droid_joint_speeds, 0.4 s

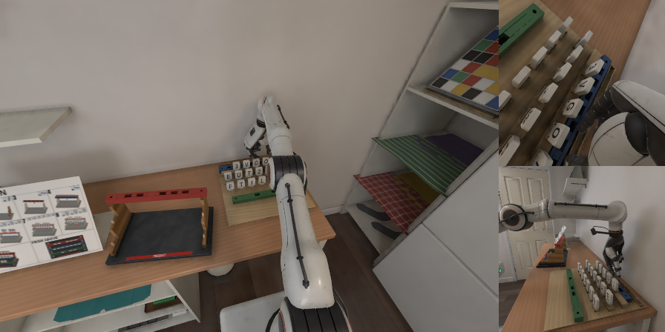R joints 11 68 25 -16 95 -129, 829 -134 87, 12 -45 -89, 12 89 -43, 25, tips 21 34 177, 21 98 178, 9 62 105, -14 57 94, -30 56 85. Torso joints 539. Base. Camera 25 136 753, 73 -18 -66, -23 -97 0

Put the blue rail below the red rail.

[0.00, -0.05, 0.15, 0.06, -0.12, 0.03, 0.82, 0.000, 0.000, 0.000, 0.000, 0.000, 0.000, 0.000, 0.000, 0.000, 0.000, 0.000, 0.000, 0.000, 0.000, 0.000, 0.000, 0.000, 0.000, 0.000]
